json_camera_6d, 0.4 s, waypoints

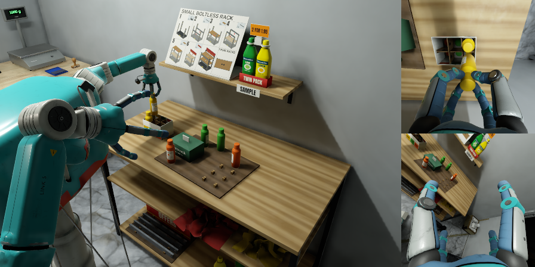R -137 -18 689, 54 1 84, 81 26 -52, 126, tips 0 -73 123, 72 0 123, 0 72 123, -72 0 123. L -260 -208 1664, 3 86 51, -99 8 -7, 19, tips 0 16 122, 17 0 122, 0 -16 122, -15 0 122. Base. Camera 905, -1 -85 -52
{"right": {"position": [-0.137, -0.018, 0.689], "rotation": [0.224, -0.965, -0.132, 0.811, 0.260, -0.524], "gripper": 0.126, "thumb": [0.000, -0.073, 0.123], "index": [0.072, 0.000, 0.123], "middle": [0.000, 0.072, 0.123], "ring": [-0.072, 0.000, 0.123]}, "left": {"position": [-0.260, -0.208, 1.664], "rotation": [0.102, 0.506, -0.856, -0.994, 0.079, -0.071], "gripper": 0.019, "thumb": [0.000, 0.016, 0.122], "index": [0.017, 0.000, 0.122], "middle": [0.000, -0.016, 0.122], "ring": [-0.015, 0.000, 0.122]}, "base": [0.000, 0.000, 0.000]}

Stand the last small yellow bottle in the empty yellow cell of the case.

{"right": {"position": [-0.137, -0.018, 0.689], "rotation": [0.225, -0.965, -0.133, 0.811, 0.261, -0.524], "gripper": 0.126, "thumb": [0.000, -0.073, 0.123], "index": [0.072, 0.000, 0.123], "middle": [0.000, 0.072, 0.123], "ring": [-0.072, 0.000, 0.123]}, "left": {"position": [-0.259, -0.178, 1.682], "rotation": [0.102, 0.508, -0.855, -0.994, 0.079, -0.071], "gripper": 0.005, "thumb": [0.000, -0.003, 0.110], "index": [-0.012, 0.000, 0.102], "middle": [0.000, 0.014, 0.101], "ring": [0.014, 0.000, 0.102]}, "base": [0.000, 0.000, 0.000]}
